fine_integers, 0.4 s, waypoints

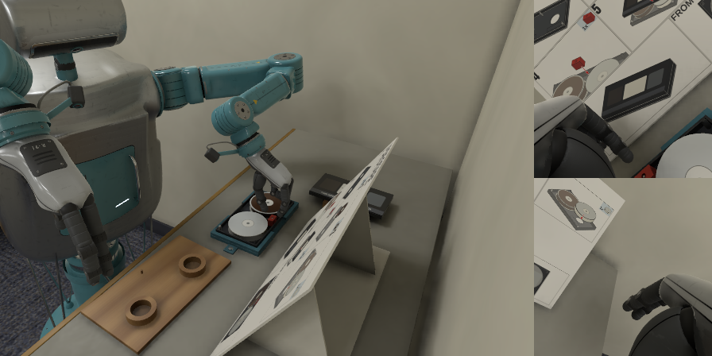R 543 -164 1082, 0 0 -100, 100 0 0, 96, tips 15 -12 123, 21 106 124, 4 106 125. L 486 250 903, 2 4 -100, -94 -33 -3, 13, tips 16 -27 124, 16 -64 126, 6 -45 63. Base. Camera 955 -267 1416, -59 61 -53, 70 71 5
54272,-16440,108232,-22211,-22211,18,9600,1501,-1200,12308,2122,10561,12426,404,10631,12533,48555,25024,90281,-25299,17910,61,1259,1594,-2676,12438,1629,-6391,12620,624,-4479,6296,0,0,0

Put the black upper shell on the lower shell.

54271,-16441,108237,-22212,-22211,16,9600,1500,-1198,12309,2123,10560,12426,403,10630,12534,48565,25050,92992,-25276,18053,34,892,1567,-2918,12440,1529,-6390,12520,625,-4359,6982,-6,-31,3
